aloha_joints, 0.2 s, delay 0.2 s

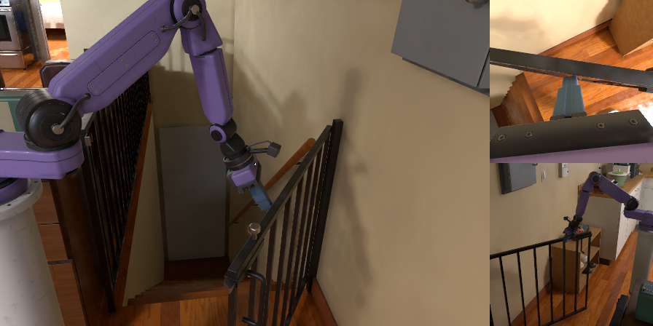R joints 55 -39 52 113 -111 21 -28, 459 -291 835, 25 -42 -87, -86 -51 -1, 0. Camera -196 -673 1346, 73 50 -47, 58 -81 4
[0.952, -0.679, 0.912, 1.977, -1.929, 0.366, -0.490, 0.00]

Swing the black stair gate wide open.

[0.866, -0.365, 0.998, 1.731, -1.778, 0.293, -0.845, 0.00]
